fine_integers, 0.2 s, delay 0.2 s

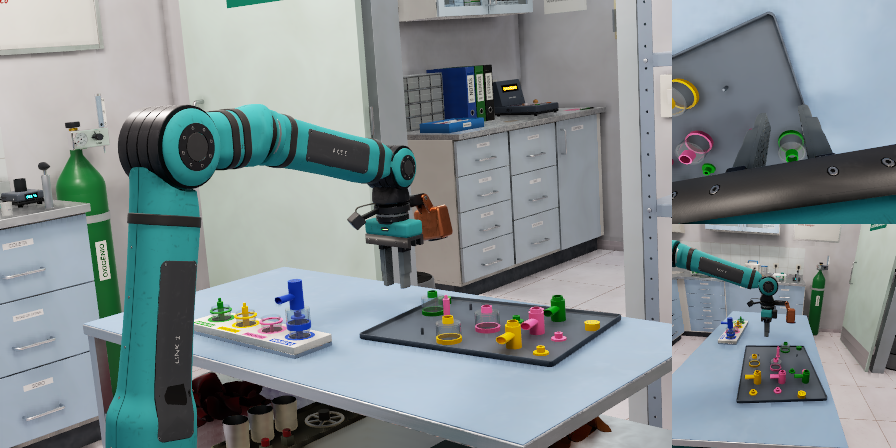R 717 20 93, 0 1 -100, 9 100 1, 33. Camera -708 -1081 530, 74 65 -17, 64 -76 -8
71687,1960,9311,-1424,-31351,-110,3273

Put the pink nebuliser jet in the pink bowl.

76835,-5493,8483,-1429,-31388,-8,3273
